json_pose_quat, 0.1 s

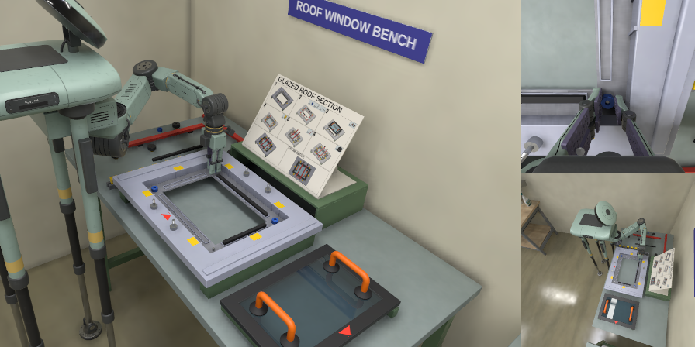R 553 -128 81, 0 0 -100, 1 100 0, 20. Base. Camera -259 -1284 953, 57 63 -53, 77 -63 8
{"arm": {"position": [0.553, -0.128, 0.081], "rotation": [0.000, -0.003, -1.000, -0.002], "gripper": 0.020}, "base": [0.000, 0.000, 0.000]}

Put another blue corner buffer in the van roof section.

{"arm": {"gripper": 0.030}}
